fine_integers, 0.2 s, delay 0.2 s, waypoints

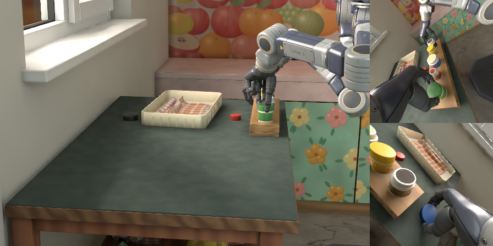R 380 -188 796, 0 0 -100, 97 24 0, 47, tips 15 14 124, 24 76 125, 6 76 125, -10 43 56, -22 41 51. L 363 166 862, 0 0 -100, -28 96 0, 34, tips 15 -21 124, 24 -71 125, 7 -69 125, -10 -43 56, -22 -41 51. Base. Camera 368 1914 1278, 12 -96 -26, -99 -13 0
37956,-18805,79611,19297,24759,15,4683,1475,1389,12408,2403,7556,12529,584,7587,12530,-1040,4284,5571,-2188,4142,5082,36343,16551,86231,-4373,31093,-34,3399,1547,-2093,12448,2358,-7082,12519,733,-6902,12492,-1050,-4273,5607,-2221,-4140,5084,0,0,0

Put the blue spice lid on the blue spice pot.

37979,-18835,79589,19297,24759,12,3310,1575,2592,12344,2291,7078,12499,582,6981,12425,-1064,4318,5551,-2145,4138,5077,36335,16555,85262,-4384,31133,84,1901,2004,-6528,10555,2055,-4750,11800,532,-4877,11670,-976,-4248,5682,-2171,-4143,5121,-2,-15,-6
